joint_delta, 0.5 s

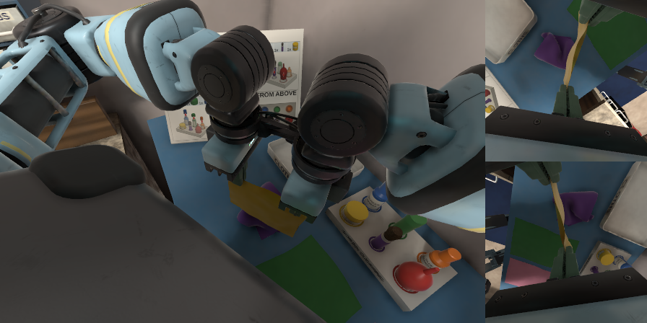R joints 119 3 -82 105 91 -98 4, 373 63 153, 1 0 -100, 99 13 1, 2. L joints 120 49 -81 135 96 -96 3, 363 180 154, 0 -1 -100, -99 -13 0, 2. Torso joints 369. Base. Head 36 52. Camera 188 44 483, 50 36 -79, 59 -81 0

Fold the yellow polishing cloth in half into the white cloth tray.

R508495496447473503517498 L494497503437467496382498 B500500500 E500500
